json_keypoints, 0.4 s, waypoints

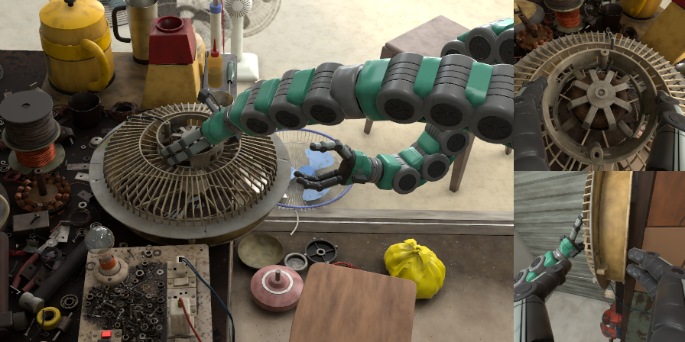R 740 -47 30, 81 51 29, 25 15 -96, 74, tips 0 -46 146, 12 45 147, -12 45 147. L 968 92 140, 73 -16 -66, -21 -98 1, 126, tips 0 79 143, 12 -73 146, -12 -75 145. Camera 435 1195 1163, 24 -70 -67, -94 -35 3
{"right": {"points": [643.1, -107.2, -5.5, 728.6, -53.8, 74.9, 752.2, -39.2, -15.2], "thumb": [0.0, -46.1, 145.7], "index": [11.5, 45.4, 146.9], "middle": [-11.5, 45.1, 146.9]}, "left": {"points": [880.0, 111.9, 219.8, 952.4, 21.0, 140.8, 983.4, 163.8, 140.0], "thumb": [0.0, 79.3, 142.7], "index": [11.5, -73.0, 146.5], "middle": [-11.5, -74.6, 145.1]}}

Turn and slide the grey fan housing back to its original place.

{"right": {"points": [642.9, -107.4, -5.3, 728.5, -54.1, 75.1, 752.1, -39.5, -15.0], "thumb": [0.0, -46.3, 145.7]}, "left": {"points": [876.2, 127.0, 223.5, 935.2, 28.4, 144.9, 985.9, 160.1, 144.5], "thumb": [0.0, 52.5, 149.9], "index": [11.5, -47.5, 152.3], "middle": [-11.5, -52.9, 151.1]}}
